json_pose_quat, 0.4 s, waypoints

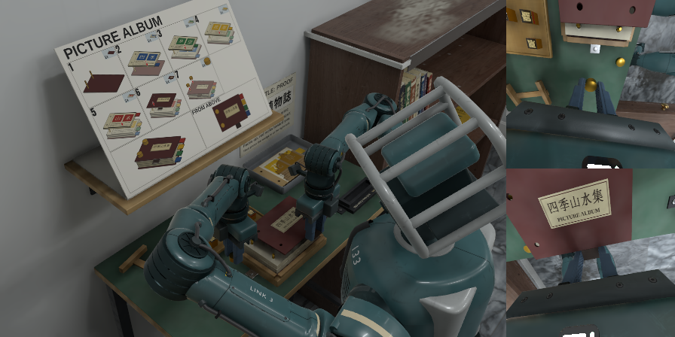R 290 -132 92, 0 0 -100, -13 -99 0, 29. L 401 44 105, 0 0 -100, -95 31 0, 21. Base. Camera -76 708 970, 43 -67 -61, -84 -54 0
{"right": {"position": [0.290, -0.132, 0.092], "rotation": [0.001, -0.998, 0.065, -0.001], "gripper": 0.029}, "left": {"position": [0.401, 0.044, 0.105], "rotation": [0.000, 0.585, -0.811, -0.001], "gripper": 0.021}, "base": [0.000, 0.000, 0.000]}

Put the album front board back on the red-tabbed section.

{"right": {"position": [0.288, -0.139, 0.089], "rotation": [-0.001, -0.997, 0.077, 0.002], "gripper": 0.001}, "left": {"position": [0.401, 0.038, 0.106], "rotation": [0.002, 0.578, -0.816, 0.002], "gripper": 0.000}}
